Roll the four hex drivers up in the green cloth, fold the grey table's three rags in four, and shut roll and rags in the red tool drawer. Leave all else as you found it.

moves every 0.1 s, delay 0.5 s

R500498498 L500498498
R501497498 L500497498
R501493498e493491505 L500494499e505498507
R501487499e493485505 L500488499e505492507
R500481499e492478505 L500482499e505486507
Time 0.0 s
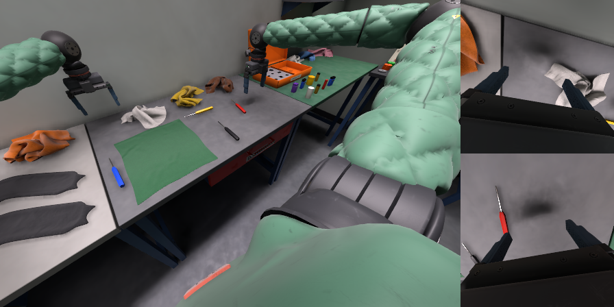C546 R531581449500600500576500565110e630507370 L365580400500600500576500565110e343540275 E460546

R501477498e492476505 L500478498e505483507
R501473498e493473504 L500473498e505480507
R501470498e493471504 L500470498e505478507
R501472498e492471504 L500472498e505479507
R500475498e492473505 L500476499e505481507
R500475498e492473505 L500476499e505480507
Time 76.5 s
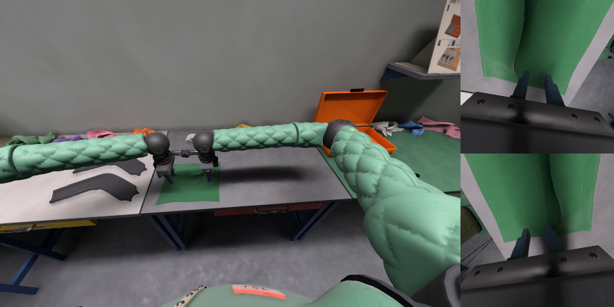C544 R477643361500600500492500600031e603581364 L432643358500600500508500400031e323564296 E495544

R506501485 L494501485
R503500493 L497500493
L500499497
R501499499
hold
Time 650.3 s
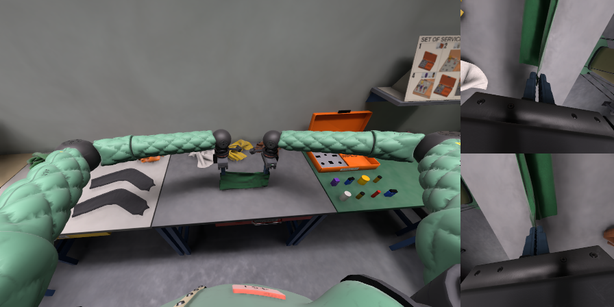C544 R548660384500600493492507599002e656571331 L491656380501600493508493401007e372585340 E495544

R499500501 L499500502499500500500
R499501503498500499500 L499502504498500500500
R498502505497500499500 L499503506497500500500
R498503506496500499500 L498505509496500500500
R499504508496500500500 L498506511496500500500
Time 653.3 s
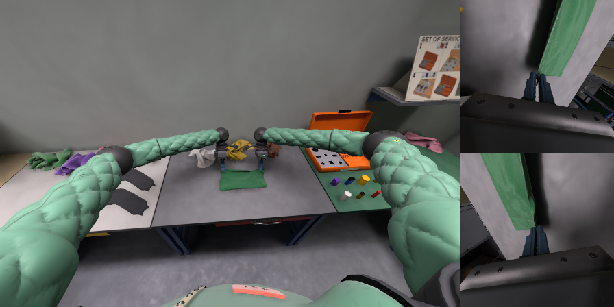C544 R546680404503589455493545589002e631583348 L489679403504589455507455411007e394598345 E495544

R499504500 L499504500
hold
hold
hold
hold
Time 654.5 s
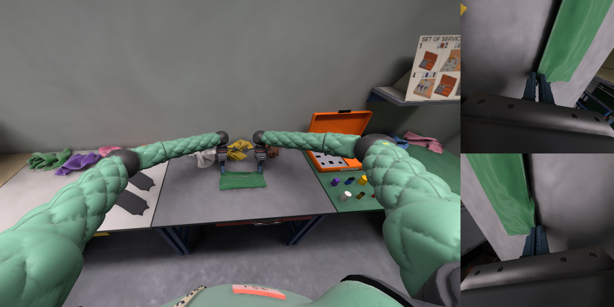C544 R546686406503589454493546588002e628586349 L489686404504588453507453412007e398601345 E495544

R499498506 L499498505
R498498505 L499498504
R499498505 L498498504
R499498505 L498498503
R499498503 L499498502
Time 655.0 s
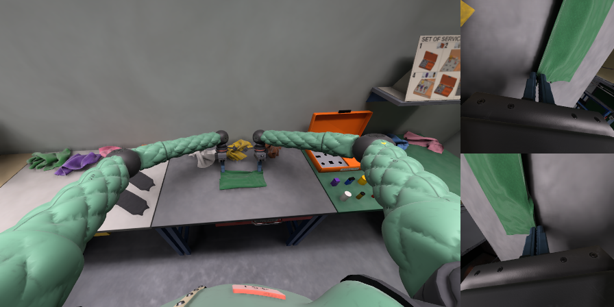C544 R546686408503589454493546588002e626586350 L489686407504588453507453412007e400601346 E495544

R499498501 L499498501
hold
hold
hold
hold
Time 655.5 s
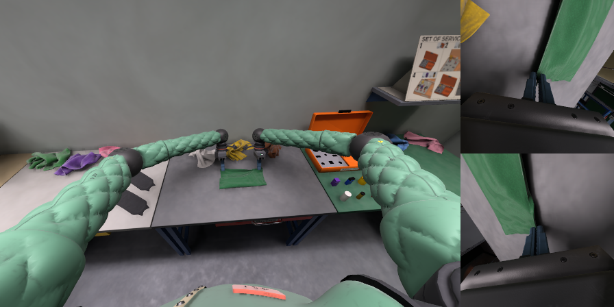C544 R546686411503589454493546588002e624586351 L488685409504588453507453412007e401600346 E495544

hold
hold
hold
hold
R499498499500500499510 L499499499500500500497
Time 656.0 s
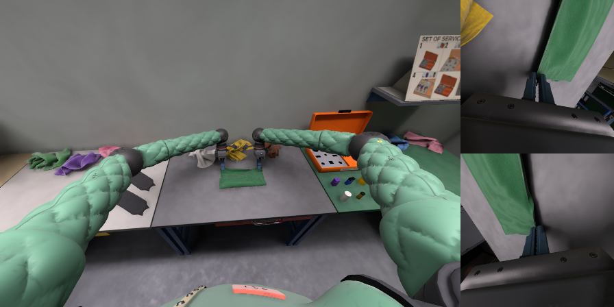C544 R546685411503589454493546588002e624586351 L488685409504588453507453412007e401600347 E495544

R499498499500500499505
R499498499500500500510 L499499500500500500506
R499499500 L499498501e513499504
R499499503500500500519 L499498504500500499520
R499499508501500500500 L499498509501500500500
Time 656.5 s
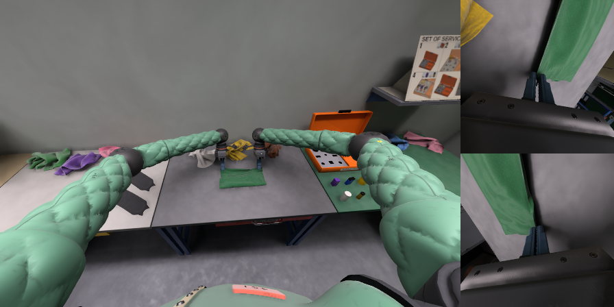C544 R546685411503589454493546588002e624586351 L488685409504588453507453412007e401600347 E495544

R498498512503500500508 L498499512503499500506
R497494513506500500500 L498494513507499501500
R497489508509500500507 L495488510511498502500
R498482500510500501500 L494479502513497502500
R497478493510500501507e513488496 L491473496514496502503
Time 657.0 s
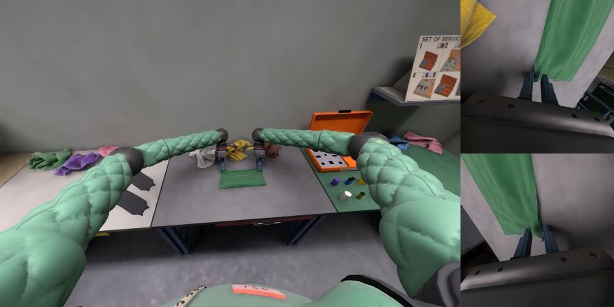C544 R546686413504588454493547588026e623586352 L488686411504588453507453412026e403600347 E495544

R497477489510500501500 L489470493513496502500e474483497
R496481488510500501507 L487473493512495502500
R495487489509500501500 L486477494511493502500
R493491488508500501507 L483481494509490501500
R490493485506500500500 L480482494507489501500
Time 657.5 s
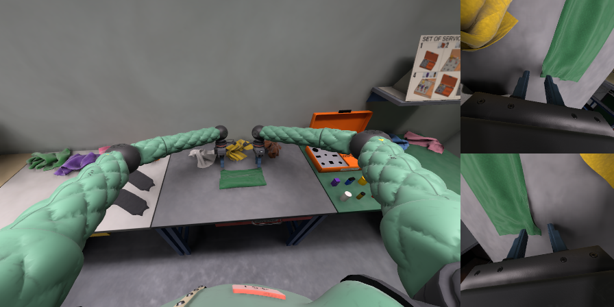C544 R545681416503594465492535593048e628582350 L486680415503595468512467406034e394594346 E495544

R487494483506500500507 L477482493507488501500
R485494483507500501500 L476483492507488501500
R483495482507500501507 L472484492507488501500e476492488
R482495481507500501500 L471486492507488501500
R481496482507500500507 L472488493507488501500
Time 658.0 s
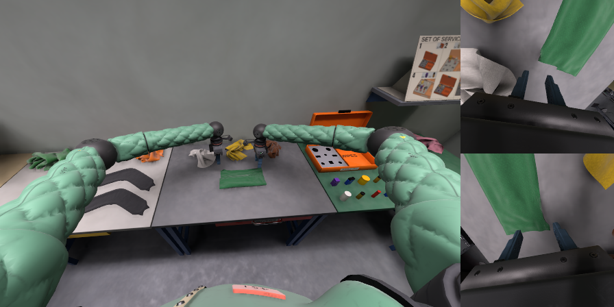C544 R542674411501598481492519598062e636577346 L479668413502599487525487404034e378587342 E495544

R482497483507500500500 L473491493507488501500
R482497484506500500504 L475493493507487501500
R483498485504500501500 L476497493506487500500
R483499486e489504507 L478498494505487499500
R484501486 L480499494505488499500
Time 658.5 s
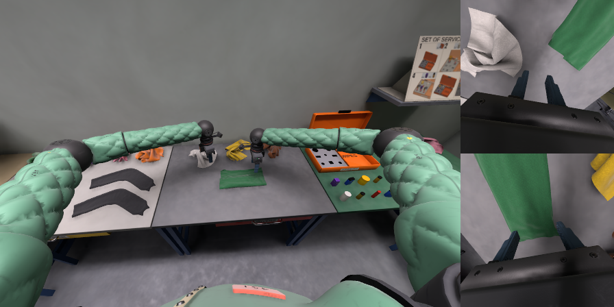C544 R535673403500600493492507599083e638577345 L467661410501600500545500410034e364583335 E495544

R484502487500500500505 L481499495506488499500e487501488
R484504486 L481498494506487498500
R484504487500500500503 L481498495506487498500
R484505488 L482499495505487498500
R484506489 L484499496505488498500
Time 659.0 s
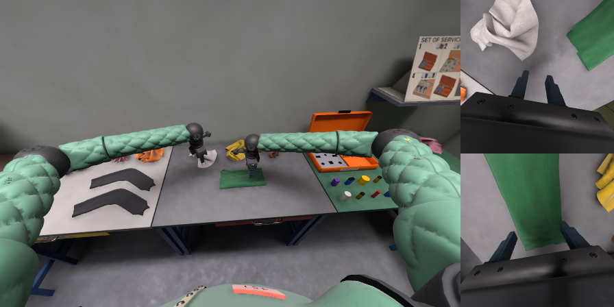C544 R526672396500600500492500600087e636578346 L455659407500599511564509423034e353582327 E495544

R485506491 L486498496504489498500
R489505493500500500503 L489498497504491499500
R492503495 L493498497503493499500
R496502496 L496499498
hold
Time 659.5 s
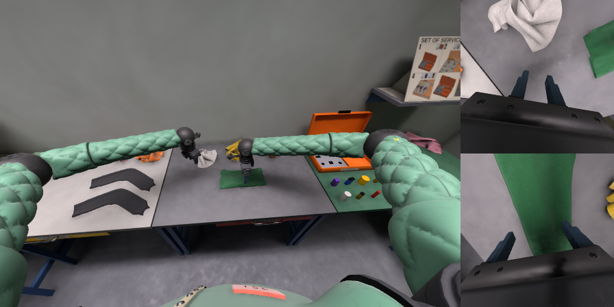C544 R518675390500600500492500600095e631582349 L446659405499598521579513441034e345583319 E495544

hold
hold
hold
hold
R502498499 L502498498
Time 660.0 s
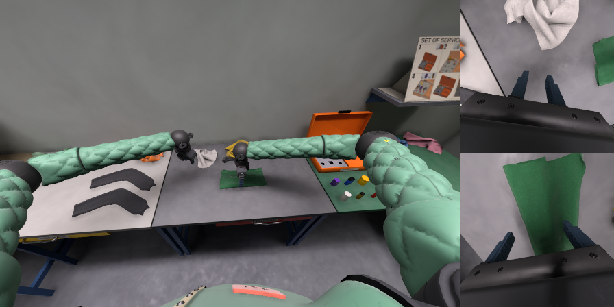C544 R514678387500600500492500600098e629584350 L441659404499597526586514451034e342584315 E495544

hold
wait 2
R500501499
R500503500
R500507500 L501499499
R500510499
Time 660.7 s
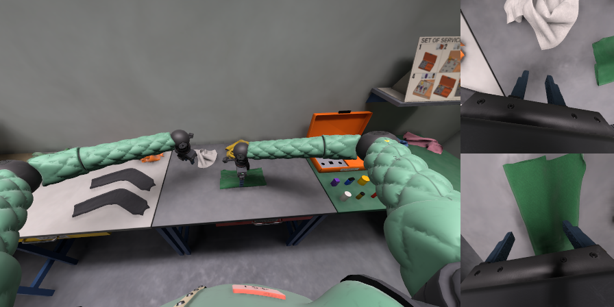C544 R514677387500600500492500600098e629584350 L441659404498597526586514451034e342584315 E495544

R499514499
R499516499
R499515500e490509503
R499513500e492506503
R499508500501500500500
R500505498
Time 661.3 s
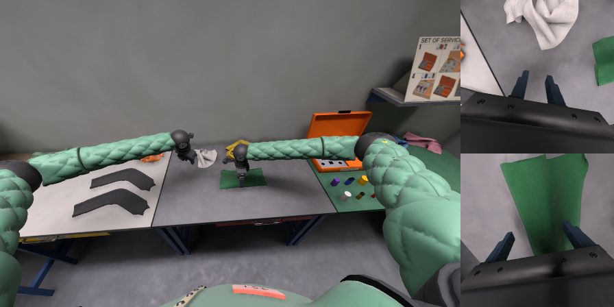C544 R514681388500600500492500600098e628586350 L442659404499597526586514451034e343584315 E495544

R500501499
hold
hold
hold
R501499499500500500494
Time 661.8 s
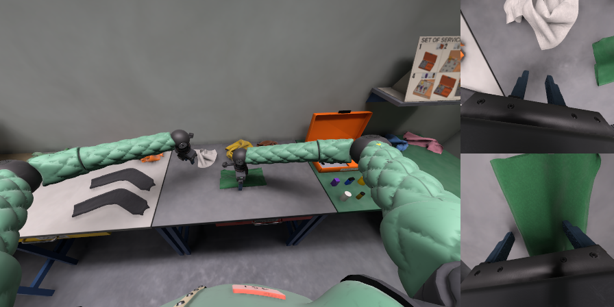C544 R513688388500600500492500600098e626588350 L442659404498597526586514451034e343584315 E495544

hold
hold
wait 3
R500498499500500500494
hold
R500499499500500500496
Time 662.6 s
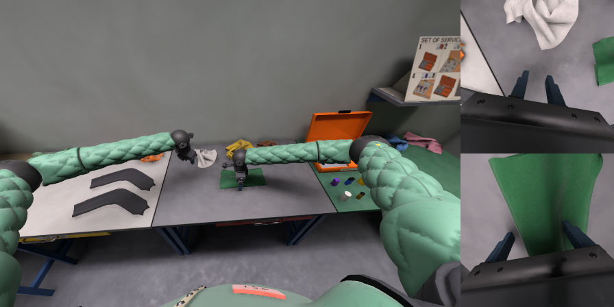C544 R513689388500600500492500600092e626589350 L442659404499597526586514451034e343584315 E495544

R501499499
R501499499500500500494
hold
hold
hold
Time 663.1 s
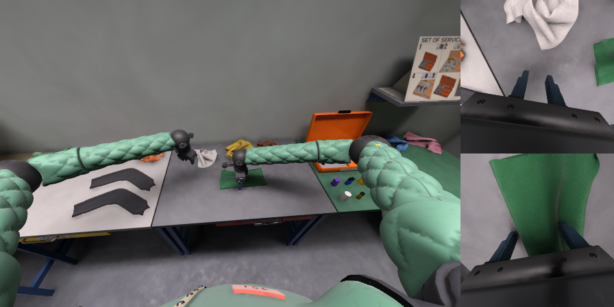C544 R513689388500600500492500600082e626589350 L442659404499597526586514451034e343584315 E495544

R500498499500500500494
hold
R501499499500500500494
R501499499
hold
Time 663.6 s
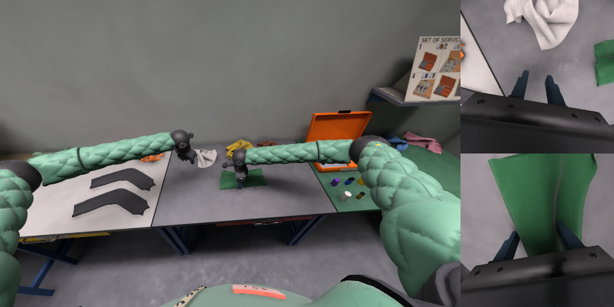C544 R513689388500600500492500600077e626589350 L442659404499597526586514451034e343584315 E495544

hold
R500499499500500500494
hold
R501499499500500500494
hold
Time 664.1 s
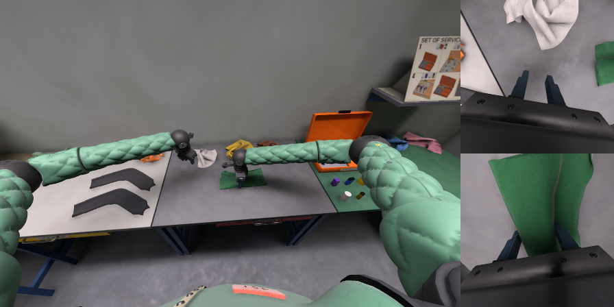C544 R513688388500600500492500600066e626589350 L442659404499597526586514451034e343584315 E495544

R501499499501500500495
hold
hold
hold
hold
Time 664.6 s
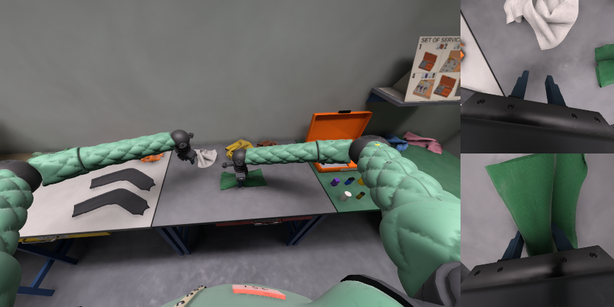C544 R513689388500600500492500600054e626589350 L442659404499597526586514451034e343584315 E495544

hold
R501499499500500500494
hold
R500498499500500500494
R500498499500500500494
R500499499500500500494
R501499499500500500494
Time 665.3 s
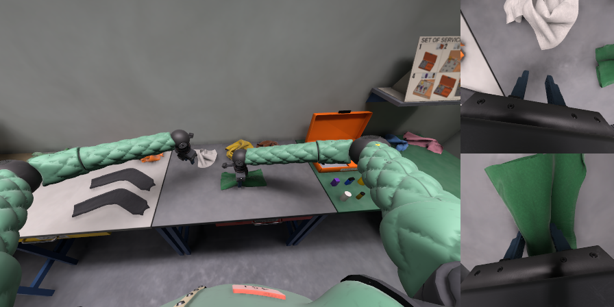C544 R513689388500600501492499600047e626589350 L442659404499597526586514451034e343584315 E495544

R501499499500500500494
hold
R500499499500500500494
hold
hold
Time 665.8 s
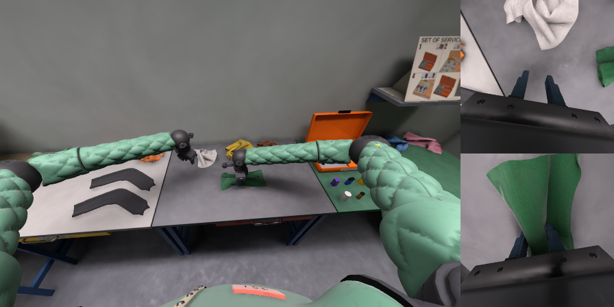C544 R513689388500600501492500600034e626589350 L442659404499597526586514451034e343584315 E495544

hold
hold
hold
hold
hold
R501498499
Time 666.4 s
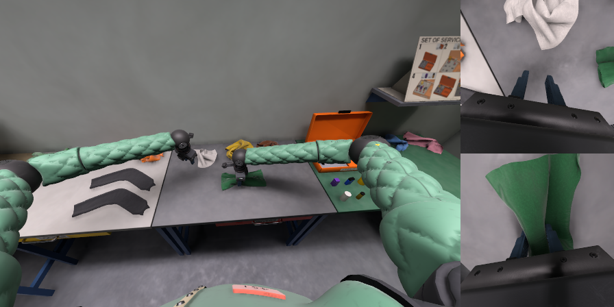C544 R513688388500600500492500600033e626589350 L442659404499597526586514451034e343584315 E495544

R501496499
R500493499
R500490500
R500488500500500500504
R501487499500500500504
R500487499500500500504
R500486499500500500504
R501486499500500500507
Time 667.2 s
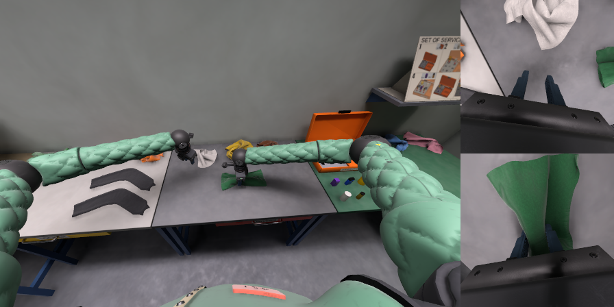C544 R513687388500600500492500600031e626588350 L442659404499597526586514451034e342584315 E495544

R502487498
R501491498
hold
hold
hold
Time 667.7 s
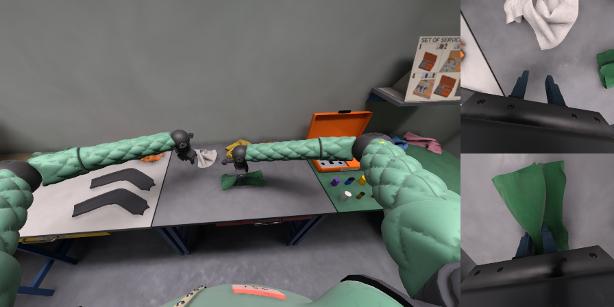C544 R513681388500600500492500600019e627585350 L442659404499597526586514451034e342584315 E495544

hold
hold
hold
hold
hold
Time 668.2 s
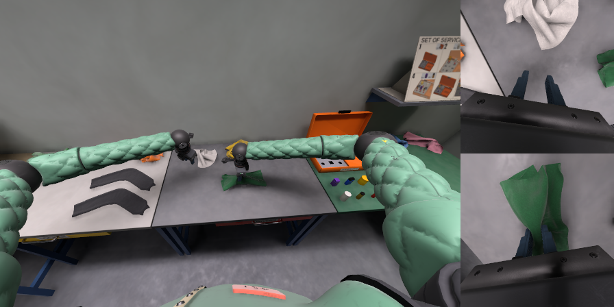C544 R514678388500600500492500600019e628584350 L442659404498597526586514451034e342584315 E495544

hold
hold
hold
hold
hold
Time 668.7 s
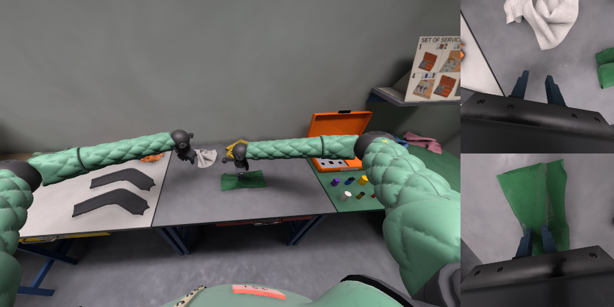C544 R514678388500600500492500600019e628584350 L442659404499597526586514451034e342584315 E495544

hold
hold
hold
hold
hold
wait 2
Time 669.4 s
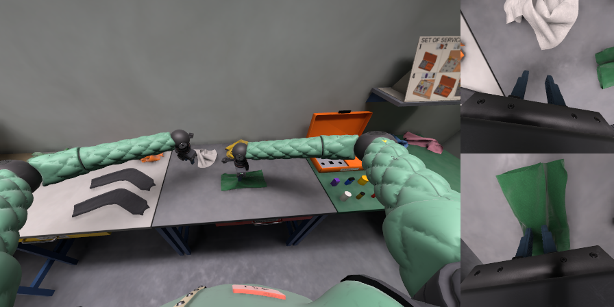C544 R514678388500600500492500600019e628584350 L442659404498597526586514451034e342584315 E495544

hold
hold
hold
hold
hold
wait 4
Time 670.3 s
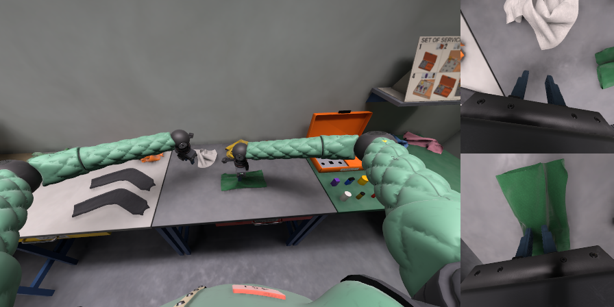C544 R514678388500600500492500600019e628584350 L442659404498597526586514451034e342584315 E495544

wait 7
R501498499500500500508
R501497499500500500528
hold
R501497499500500500527
hold
R502498498500500501526
R502500498
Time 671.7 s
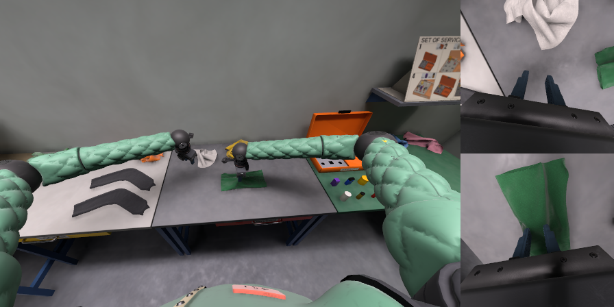C544 R514678388500600500492500600047e628584350 L442659404499597526586514451034e342584315 E495544

R502502498500500500507
R501502499
R501502499
hold
hold
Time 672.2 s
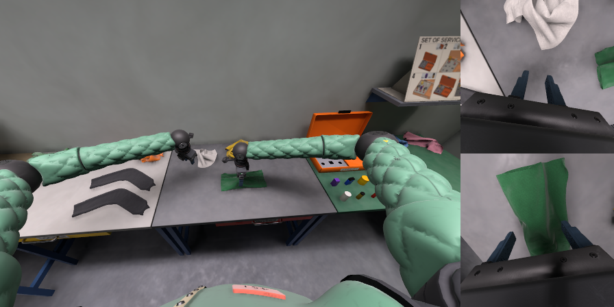C544 R514678388500600500492500600094e629584350 L442659404499597526586514451034e343584315 E495544

R500500499
R501502499
R501506499
R501509499
R500512499
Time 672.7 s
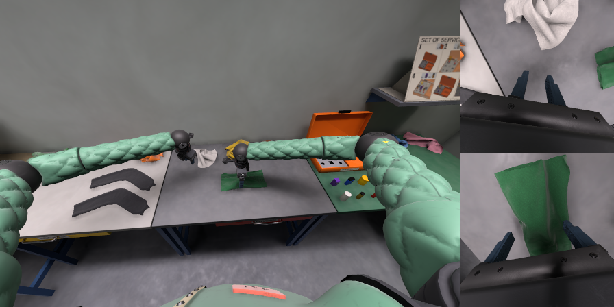C544 R514679387500600500492500600100e629585350 L442659404499597526586514451034e343584315 E495544

R500513499
R500513499
R501511499
R500507499
R500504499
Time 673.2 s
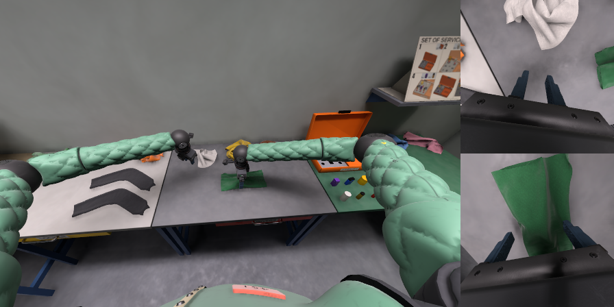C544 R514684388500600500492500600100e628587349 L442659404498597526586514451034e342584315 E495544

hold
hold
hold
hold
R501499499500500500490
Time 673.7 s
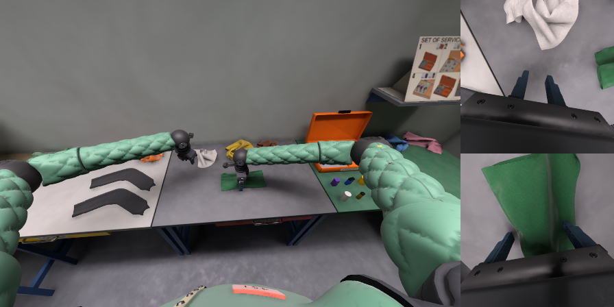C544 R514688388500600500492500600100e627590349 L442659404498597526586514451034e342584315 E495544

hold
hold
hold
R500499499500500500490
hold
hold
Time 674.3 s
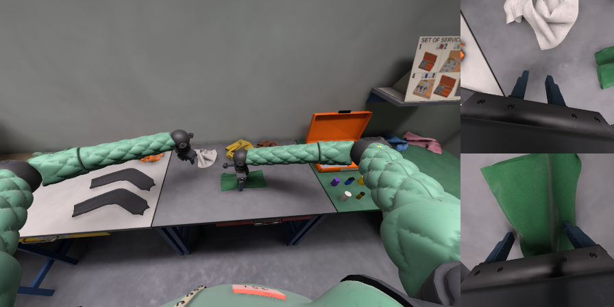C544 R514689388500600500492500600090e627590349 L442659404499597526586514451034e342584315 E495544

hold
R501498499500500500490
R501498499500500500490
R500499499500500500490
R500499499500500500490
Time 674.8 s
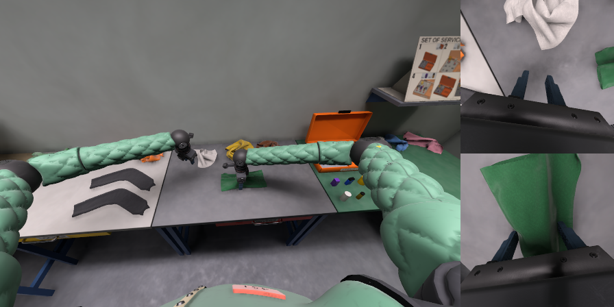C544 R514689388500600500492500600080e627590349 L442659404498597526586514451034e342584315 E495544

R500499498500500500490
R501499499500500500490
R501499499500500500490
R501499499500500500490
R500499499500500501490
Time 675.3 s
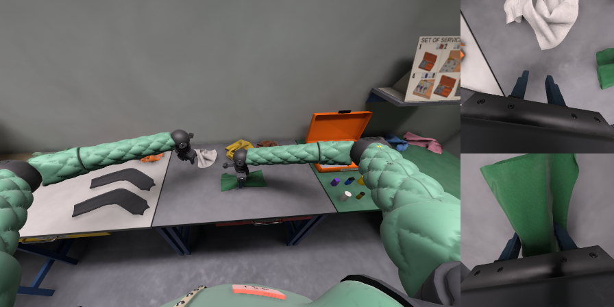C544 R514689388500600500492500600061e627590349 L442659404498597526586514451034e342584315 E495544

R500499499500500501490
R501498499500500500490
R501498499500500500490
R500499499501500500490
R500500499501500500490
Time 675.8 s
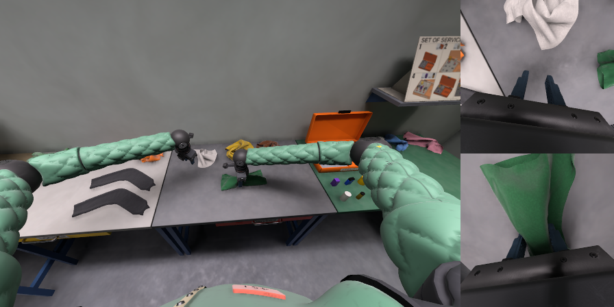C544 R514689387500600500492500600041e627590349 L442659404499597526586514451034e343584315 E495544

R500500499500500500490
R501501499500500500490
R501502499500500500490
R501502499500500500490
R501502499500500500490
